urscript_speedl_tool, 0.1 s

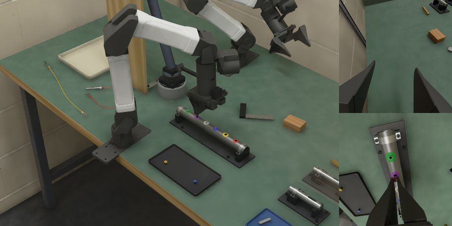R 70 1059 1389, 5 100 -6, 73 0 69, 8. L 426 1004 1660, 46 51 -73, -89 27 -38, 75. Camera 1138, -1 61 79, 100 1 0

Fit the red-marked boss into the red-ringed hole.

speedl(in_tool([-0.067, 0.004, -0.022, -0.01, -0.02, 0.00]), a=5) # right
rq_move(255) # right
speedl(in_tool([0.000, 0.000, 0.000, 0.00, 0.00, 0.00]), a=5) # left
rq_move(0) # left
